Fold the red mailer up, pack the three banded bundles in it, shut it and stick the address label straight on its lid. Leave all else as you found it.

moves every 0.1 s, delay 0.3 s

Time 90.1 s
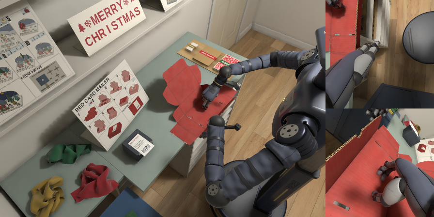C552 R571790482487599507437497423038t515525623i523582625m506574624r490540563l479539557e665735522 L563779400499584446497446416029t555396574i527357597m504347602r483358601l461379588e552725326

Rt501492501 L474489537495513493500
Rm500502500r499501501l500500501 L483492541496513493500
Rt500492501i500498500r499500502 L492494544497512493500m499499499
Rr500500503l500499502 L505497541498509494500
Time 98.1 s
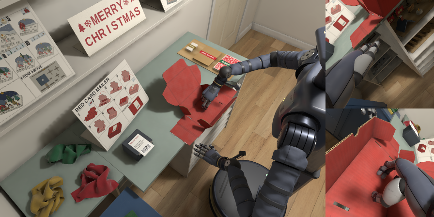C552 R570790482487599508437498423043t514523623i523581625m506579625r490541565l479540559e665735522 L565807397493599510559512420030t555396574i527356597m505347602r483357600l461380588e585731297

L489488512500499500500r499497497
L493479505500502500500
L493475499498507500500r499497496
L491476497497512499500
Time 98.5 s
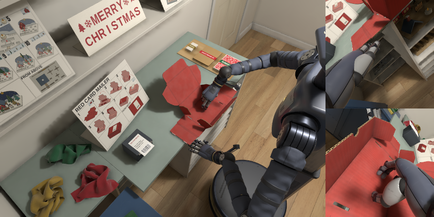C552 R570790482487599508437498423043t514523623i523581625m506579625r490541565l479540559e665735522 L559806404493599510563512423030t555396574i527356597m505347602r483357600l461380588e583737303

L489477497496515498500r501500500
L488477497495517497500r500501501
L489477499494518497500
L489476502494518497500i499498497
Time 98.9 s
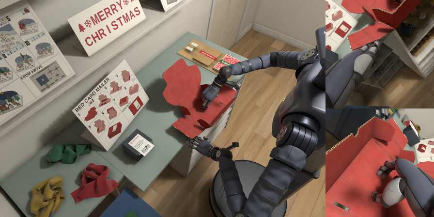C552 R570790482487599508437498423043t514523623i523581625m506579625r490541565l479540559e665735522 L556796403495600507553509416029t555396574i527358598m505347602r482354596l461380588e576730302

L489476505493517497500
L489477506493517497500i500497496
L490478510494518498500
L489479513494518499500
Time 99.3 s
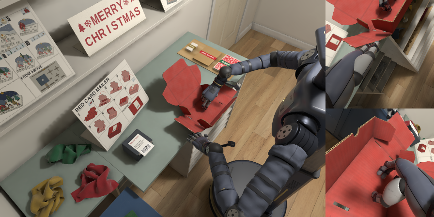C552 R570790482487599508437498423043t514523623i523581625m506579625r490541565l479540559e665735522 L552786402499600498529499404029t555396574i527358599m505347602r482355597l461380588e566718302

L489480515494518499500
L489482516495517499500
L489487517497516499500
L489491518500515499500
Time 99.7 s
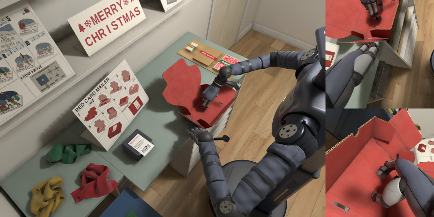C552 R570790482487599508437498423043t514522623i523581625m506579625r490541565l479540559e665735522 L548777405499599489503489401030t555396574i526357597m505347602r482355597l461379588e558714308

L489496519503514498500
L488500519505513498500
L488502518506513498500
L487501518507512498500i500499499
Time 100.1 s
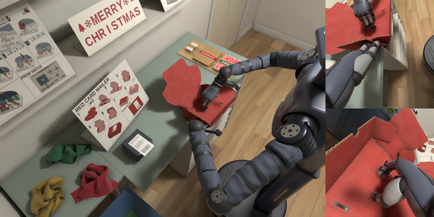C552 R570790482487599508437498423043t514522623i523581625m506579625r490541565l479540559e665735522 L544771411497599486479486403030t555396574i526357597m505347602r482355597l461379588e551715317

L487501519506512498500
L488502518505511498500e493503518
L493502512504507499500i500501501
Lm499498498l500501501
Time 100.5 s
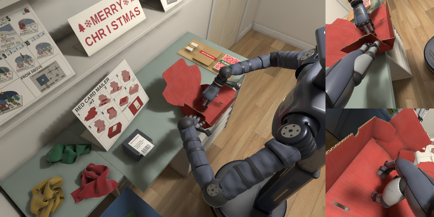C552 R570790482487599508437498423043t514522623i523581625m506579625r490541565l479540559e665735522 L539772419499600496461496408030t555396574i527356595m505348603r482355597l461379588e549718324

Li500501501l500498497
hold
Lm500498497
Ll499497496
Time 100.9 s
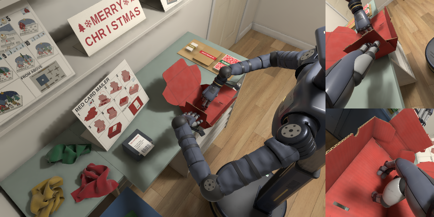C552 R570790482487599508437498423043t514522623i523581625m506579625r490541565l479540559e665735522 L536772423500600501453501412029t555396574i527356596m504347603r482355597l461380589e547719329

hold
hold
hold
R499501502500500500500 Lm501499498
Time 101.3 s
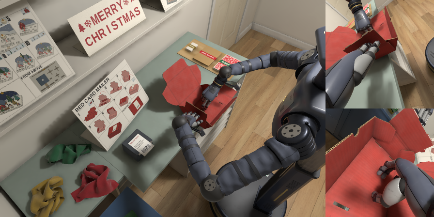C552 R570790482487599508437498423043t514522623i523581625m506579625r490541565l479540559e665735522 L536772423500600501453500412030t555396574i527357596m504347602r482355597l461379588e547718329

hold
Lm501499499
R501502501 L500500501m500499500
Lm499500500
Lm500499499
hold
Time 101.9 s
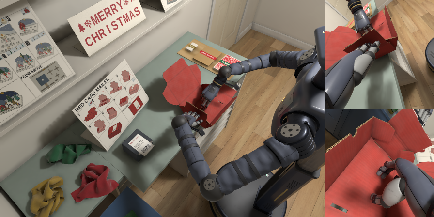C552 R570790482487599508437498423048t515517624i523580625m506580625r490541565l479540559e664735522 L536772423500600501453500412030t555396574i527357596m505346601r482355597l461379588e547719329

R500500501 Lm500499499
Ll500501501
Ll499498497
hold
Rt501499500i500501500m500501500 L499504497501500499500
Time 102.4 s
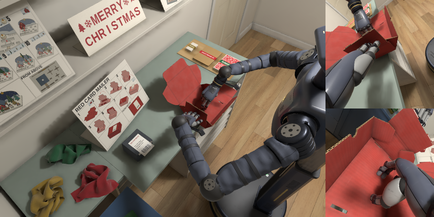C552 R570790482487599508437498423049t514515624i523580625m506580625r490541565l479540559e664735522 L536772423500600501453500412030t555396574i527357596m505346602r482355597l461379588e547719329

Rt501492501i500507502m500508501 L492519484505497497500l500497496
Rt500480501i500517502m500519501r500500501 L486534470510494495500
Rt501477500i500523499m500524500l500499501 L491542464511489495500
Rt501477497i500515498m500519499 L501541465508486497500
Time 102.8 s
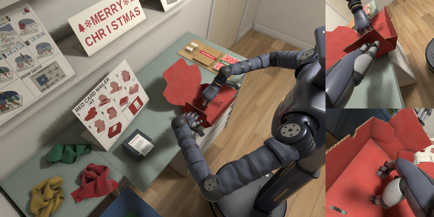C552 R570790482487599508437498423050t515515624i523580625m506580625r490541565l479540559e664735522 L536773422501600502453503412030t555396574i527357596m504346601r482355597l460379588e547719328

Rt501489497i500509497 L517529468503484499500m500500501
L531516471498484500500
Rt500499500 L542505472495484501500m500501501
R501498500 L546499474494484501500
